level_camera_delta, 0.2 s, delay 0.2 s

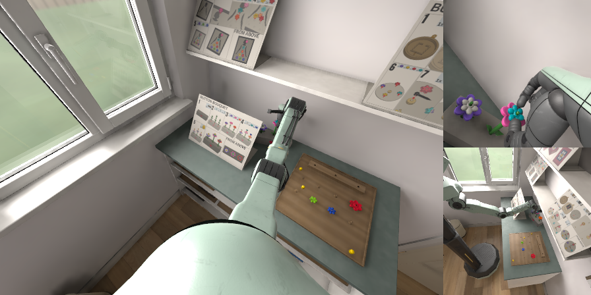R 333 634 724, 3 99 10, 27 -11 96, 14, tips 22 33 129, 24 78 131, 8 54 75, -13 52 67. Base. Camera 1618, 0 77 64, 100 0 0

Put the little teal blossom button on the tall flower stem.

R500504500500500500486t500505498i501493497m500500500r500500500
